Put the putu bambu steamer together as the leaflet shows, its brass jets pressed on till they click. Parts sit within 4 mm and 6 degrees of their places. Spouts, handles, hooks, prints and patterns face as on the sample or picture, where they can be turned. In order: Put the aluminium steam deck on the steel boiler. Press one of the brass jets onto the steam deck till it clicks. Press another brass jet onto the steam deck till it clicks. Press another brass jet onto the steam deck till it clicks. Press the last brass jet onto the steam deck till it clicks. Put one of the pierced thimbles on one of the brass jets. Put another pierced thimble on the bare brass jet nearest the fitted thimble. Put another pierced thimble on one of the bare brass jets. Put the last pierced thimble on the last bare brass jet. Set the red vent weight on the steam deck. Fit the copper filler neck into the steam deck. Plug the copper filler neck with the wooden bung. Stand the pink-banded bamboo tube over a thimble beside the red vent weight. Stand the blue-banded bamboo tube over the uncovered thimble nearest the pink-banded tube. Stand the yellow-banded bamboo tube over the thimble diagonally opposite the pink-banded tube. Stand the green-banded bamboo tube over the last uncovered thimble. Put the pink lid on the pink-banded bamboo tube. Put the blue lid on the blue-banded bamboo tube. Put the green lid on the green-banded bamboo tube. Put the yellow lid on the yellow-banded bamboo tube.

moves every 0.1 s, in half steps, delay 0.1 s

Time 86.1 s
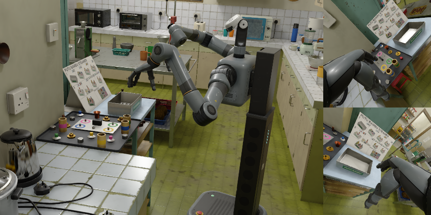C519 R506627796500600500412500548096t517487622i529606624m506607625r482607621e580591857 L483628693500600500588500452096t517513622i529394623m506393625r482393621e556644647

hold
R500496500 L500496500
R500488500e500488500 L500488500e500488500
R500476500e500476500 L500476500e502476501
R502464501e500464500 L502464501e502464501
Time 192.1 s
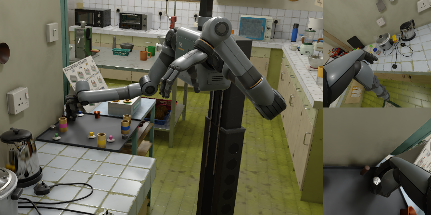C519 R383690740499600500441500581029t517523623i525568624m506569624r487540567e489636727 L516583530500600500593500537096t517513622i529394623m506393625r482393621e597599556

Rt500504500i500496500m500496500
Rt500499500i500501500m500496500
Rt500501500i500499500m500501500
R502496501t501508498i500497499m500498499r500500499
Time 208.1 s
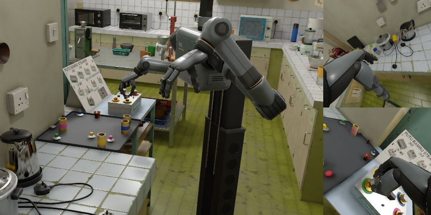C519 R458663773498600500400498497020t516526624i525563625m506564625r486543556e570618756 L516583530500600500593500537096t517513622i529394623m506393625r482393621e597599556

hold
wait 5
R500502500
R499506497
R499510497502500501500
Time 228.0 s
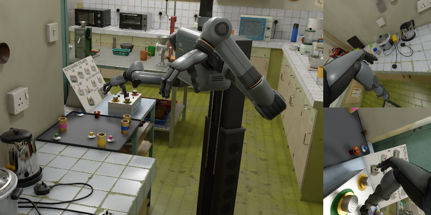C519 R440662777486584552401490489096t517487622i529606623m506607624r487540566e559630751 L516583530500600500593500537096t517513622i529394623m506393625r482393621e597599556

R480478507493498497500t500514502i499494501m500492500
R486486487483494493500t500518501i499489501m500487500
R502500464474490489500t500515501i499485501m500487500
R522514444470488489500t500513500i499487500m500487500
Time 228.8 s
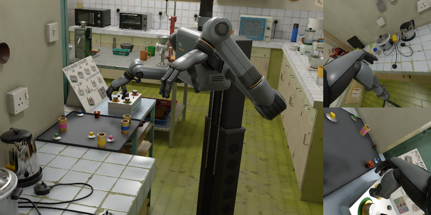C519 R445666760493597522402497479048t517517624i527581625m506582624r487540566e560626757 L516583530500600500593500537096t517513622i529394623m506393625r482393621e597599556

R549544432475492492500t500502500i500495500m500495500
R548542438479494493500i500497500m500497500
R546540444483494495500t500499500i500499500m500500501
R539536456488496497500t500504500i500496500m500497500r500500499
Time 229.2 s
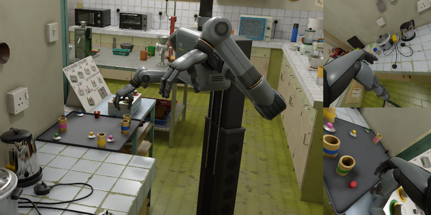C519 R456676745497600505404498474039t517519624i526574625m506574624r487540566e568623752 L516583530500600500593500537096t517513622i529394623m506393625r482393621e597599556

R531528468492498499500t500501500i500499500m500499500r500500501
R524520480t500505499i500497499m500497499r500499500e516486494
R515516485496498498500t500499500i500501500m500501500r500500501e509488504
R510512491t500499500m500501500e505492504
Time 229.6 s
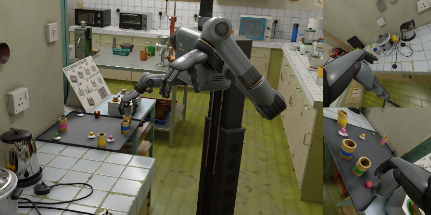C519 R462681738498600500404498472033t517522623i526571624m506572624r487540567e574620749 L516583530500600500593500537096t517513622i529394623m506393625r482393621e597599556

R506506496e504496500
R503502499i500501500e503498499
R501500498e502500501
hold
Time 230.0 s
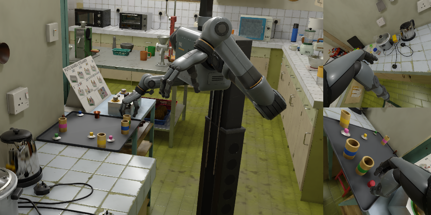C519 R464683737499600499404498472036t517520623i526573625m506574624r487540567e574619749 L516583530500600500593500537096t517513622i529394623m506393625r482393621e597599556

hold
hold
R500514500502502501500t500505500i500495500m500495500
R499528497e496504498
R500532496e494504504
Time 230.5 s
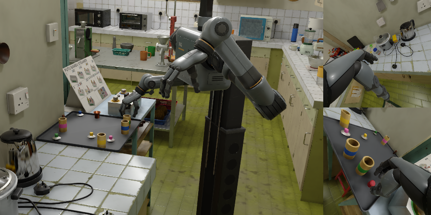C519 R464684737498600500404498472035t517521623i526572625m506573624r487540567e575620748 L516583530500600500593500537096t517513622i529394623m506393625r482393621e597599556

R500526500t500504500i500495500m500495500e496504500
R502516501t500503500i500495500m500495500e497504497
Rt500503500i500495500e498502499
Rt500503500i500495500m500495500
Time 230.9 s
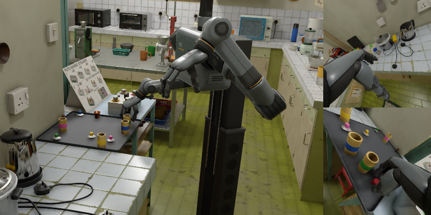C519 R464689737498600500404498472023t517527623i525566625m506566624r487540567e574620749 L516583530500600500593500537096t517513622i529394623m506393625r482393621e597599556

R500500500t500504500i500495500m500495500
Rt500504500i500495500m500495500
Rt500499500i500495500m500500499
Rt500503499i500499499m500498499
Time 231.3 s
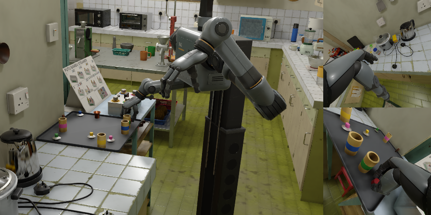C519 R464689737498600500404498472015t517529624i525560625m506561625r487540567e574620749 L516583530500600500593500537096t517513622i529394623m506393625r482393621e597599556

R500498500t501511497i500496498m500495498r500500498
R498482504t501515496i500496498m500494498r500500497
R495462511i500495499m500494498
R492442525500494500500t501512497r500500497
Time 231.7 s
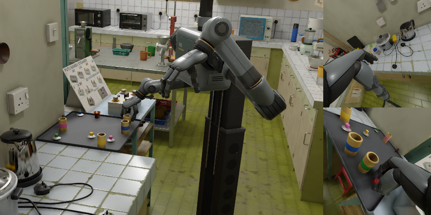C519 R464688737498600500404498473013t517530623i525559624m506561624r487540565e574620749 L516583530500600500593500537096t517513622i529394623m506393625r482393621e597599556

R489430541500488500500t501512497i499494498m500493497r500500497
R491426557501482498500t501514496i499493497m500492497r500500497
R494426569501476498500t501516495i499492497m500491496r500500497e484430582
R495434576500472500500t501517494r500500497e487448555
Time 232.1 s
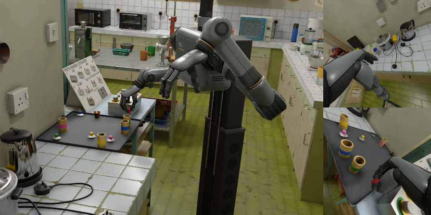C519 R462673745498600500406499465012t517531623i525559624m506561625r487540562e572611762 L516583530500600500593500537096t517513622i529394623m506393625r482393621e597599556

R496438581500470500500e485484524
R499446582500468500500m500491496r500501497e481516505
R502454581498464499500e468536499
R506466583498464499500e460532507
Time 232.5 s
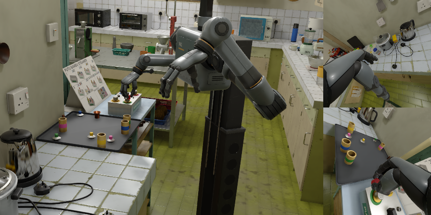C519 R461660763498600501417499444012t517532623i525559624m506561624r487541559e569606769 L516583530500600500593500537096t517513622i529394623m506393625r482393621e597599556

R507474584499464497500t502516495r500501499e458506526
R509486580501466498500
R510496574500466500500
R511510559500472500500
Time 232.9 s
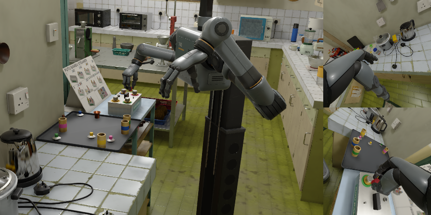C519 R462654781498600500435499424012t517531623i525559624m506561624r487542557e560609774 L516583530500600500593500537096t517513622i529394623m506393625r482393621e597599556

R511522544500478500500
R512530527501484498500
R512532514501490498500
R507528503
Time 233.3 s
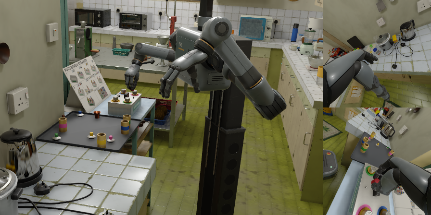C519 R465658791499600499450499414012t517531623i525559624m506561624r487542557e555608777 L516583530500600500593500537096t517513622i529394623m506393625r482393621e597599556

R507524499502498501500
R505518498
R503510499
R500504500
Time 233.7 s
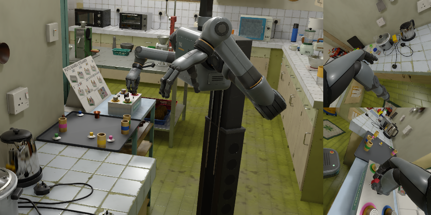C519 R466663791498600500452499412012t517531623i525559624m506561624r487542557e555609777 L516583530500600500593500537096t517513622i529394623m506393625r482393621e597599556

hold
hold
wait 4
R501502498499500502500
R503506497498500506500
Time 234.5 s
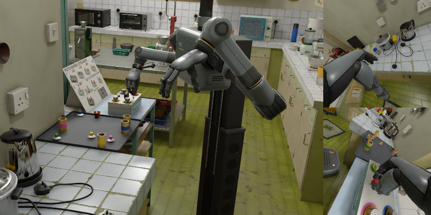C519 R466664791498600500452500412012t517531623i525559624m506561624r487542557e555609776 L516583530500600500593500537096t517513622i529394623m506393625r482393621e597599556

R505510498497500507500
R504510500
R500510500499500502500
R497512501
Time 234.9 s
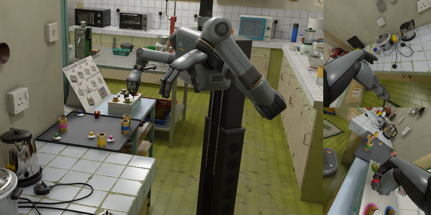C519 R467666791495600499452496412012t517531623i525559624m506561624r487542557e556611775 L516583530500600500593500537096t517513622i529394623m506393625r482393621e597599556

R498512499
R500512500
R500510500
R500510500
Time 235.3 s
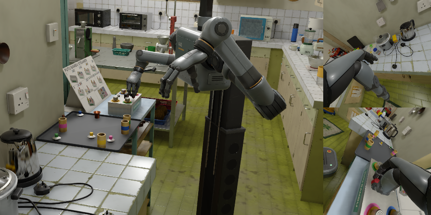C519 R467669791494600499452496412012t517531623i525559624m506561624r487542557e555612774 L516583530500600500593500537096t517513622i529394623m506393625r482393621e597599556

R500508500
hold
hold
hold
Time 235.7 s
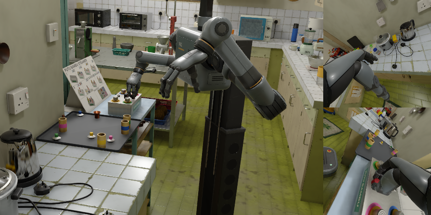C519 R467670791494600499452496413012t517531623i525559624m506561624r487542557e555612774 L516583530500600500593500537096t517513622i529394623m506393625r482393621e597599556

Rt501508498i500496499m500495498
Rt500499500i500499500m500499500
Ri500501500m500501500
Rt500499500i500502500m500502500
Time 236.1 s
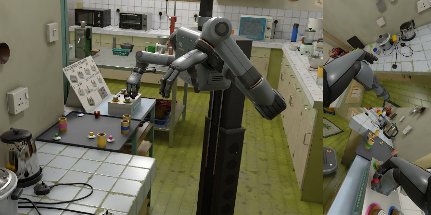C519 R467670791494600499452496412014t517530623i525559625m506561625r487542557e555612774 L516583530500600500593500537096t517513622i529394623m506393625r482393621e597599556

Rt500499500i500503500m500503500
Rt500498500i500503500m500503500
Rt500491500i501511500m500509500r500499504
Rt500486500i501515500m500513500r500499505
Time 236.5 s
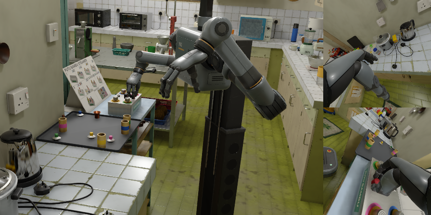C519 R467670791494600499452496412019t517528623i525562625m506565625r487542557e555612774 L516583530500600500593500537096t517513622i529394623m506393625r482393621e597599556

Rt500485500i502516500m500515500r500499505
Rt500491500i501511500m500510500r500499506
Rr500499505
hold
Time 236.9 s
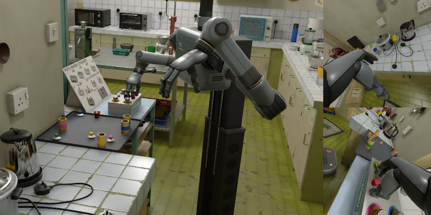C519 R467670791494600499452496412050t517513623i527580625m506580625r487540564e555612774 L516583530500600500593500537096t517513622i529394623m506393625r482393621e597599556

Rr500500502
hold
R500490500
R498470499
R485456489500508500500
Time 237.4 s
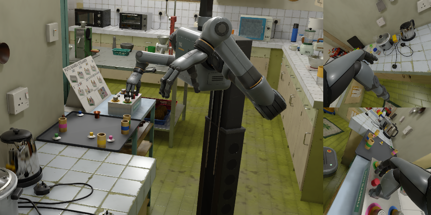C519 R467669791494600499452496412052t517513623i527581625m506581625r487540567e555612774 L516583530500600500593500537096t517513622i529394623m506393625r482393621e597599556

R462448473500520500500
R444456458498528499500
R431472448498532499500
R426488444498536499500
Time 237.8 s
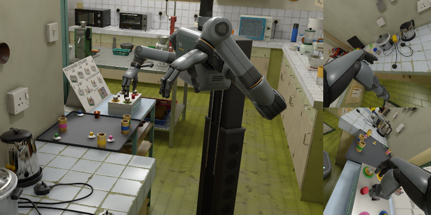C519 R459659785495600499441496419052t517513623i527581625m506581625r487540567e555611775 L516583530500600500593500537096t517513622i529394623m506393625r482393621e597599556

R426498444498538499500
R425506446501538498500
R425512446501536498500
R426516444500536500500
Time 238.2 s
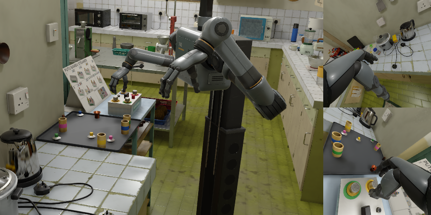C519 R443658773496600499421496439052t517513623i527581625m506581625r487540567e549616774 L516583530500600500593500537096t517513622i529394623m506393625r482393621e597599556

R426524444500536500500
R428532445500536500500
R429538448501536498500
R441542455501530498500
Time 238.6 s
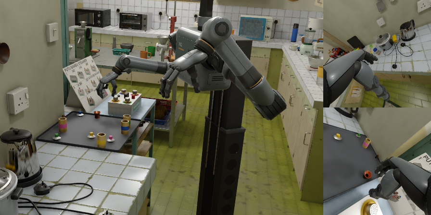C519 R428663761497600499408497462052t517513623i527581625m506581625r487540567e539623770 L516583530500600500593500537096t517513622i529394623m506393625r482393621e597599556

R458542467500520500500
R472538479500514500500
R484534487500508500500
R492532494502504501500
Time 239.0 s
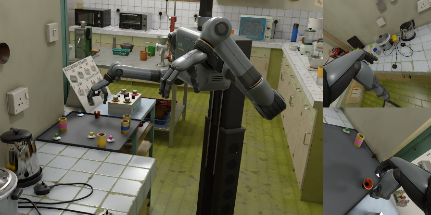C519 R417671754498600499402498479052t517513623i527581625m506581625r487540567e531630764 L516583530500600500593500537096t517513622i529394623m506393625r482393621e597599556

R499530497
R500524500
R500516500500500500500
R500510500
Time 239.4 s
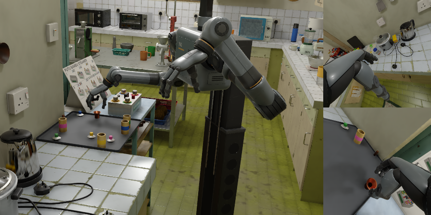C519 R416678753498600500402498480052t517513623i527581625m506581625r487540567e530632761 L516583530500600500593500537096t517513622i529394623m506393625r482393621e597599556

hold
hold
hold
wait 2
R500512500
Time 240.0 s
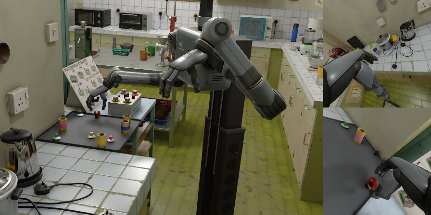C519 R416679753498600500402498480052t517513623i527581625m506581625r487540567e530632761 L516583530500600500593500537096t517513622i529394623m506393625r482393621e597599556

R499526502
R499534502
R500536500
R500534500
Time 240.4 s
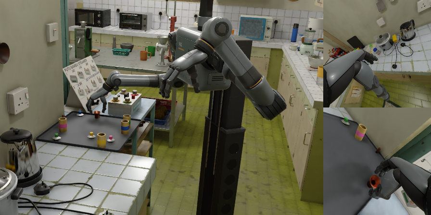C519 R416685753498600500402498480052t517513623i527581625m506581625r487540567e530633760 L516583530500600500593500537096t517513622i529394623m506393625r482393621e597599556

R500526500
R500512500
R502504501
hold
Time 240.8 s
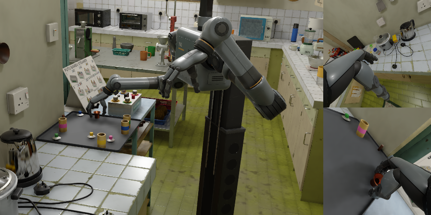C519 R416689753498600499402498480052t517513623i527581625m506581625r487540567e529634759 L516583530500600500593500537096t517513622i529394623m506393625r482393621e597599556

hold
Rt500503500i500497500m500497500
Rt500505500i500495500m500495500
Rt500505500m500495500
Rt500504500i500495500m500495500
Rt500504500i500495500m500495500
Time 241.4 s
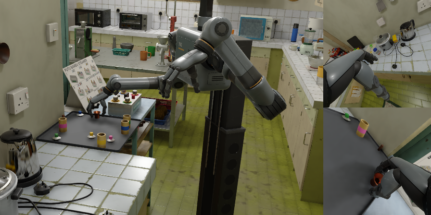C519 R416689753498600499402498481044t517517623i526577625m506577625r487540567e529634759 L516583530500600500593500537096t517513622i529394623m506393625r482393621e597599556

Ri500495500m500495500
Rt500503500i500495500m500495500
Rt500504500i500495500m500495500
Ri500495500m500494500
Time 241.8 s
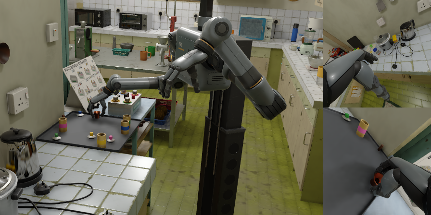C519 R416689753498600499402498481034t517520623i526571625m506571625r487540567e529634759 L516583530500600500593500537096t517513622i529394623m506393625r482393621e597599556

Rt500504500i500495500m500494500
Rt500504500i500495500m500494500
Rt500504500i500495500m500494500
Rt500504500i500495500m500494500
